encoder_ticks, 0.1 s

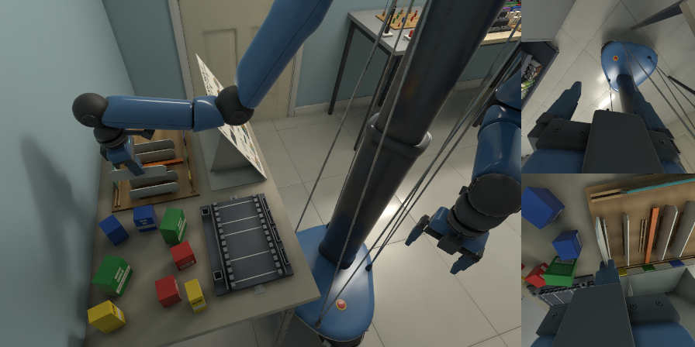R joints 37 24 78 -3 -111 -5, 448 -504 145, -16 5 -99, -53 -84 4, 2. L joints 6 -49 144 0 -96 -6, 151 223 153, 0 0 -100, 0 -100 0, 94. Torso joints 845. Base. Camera 645 98 762, -51 -41 -76, -65 76 3
2464,2325,2935,2010,782,1990,2,2114,1491,3691,2047,961,1980,94,845,0,0,2048

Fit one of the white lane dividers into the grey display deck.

2391,2285,3021,2024,766,2056,0,2114,1491,3692,2047,962,1981,94,845,0,0,2048
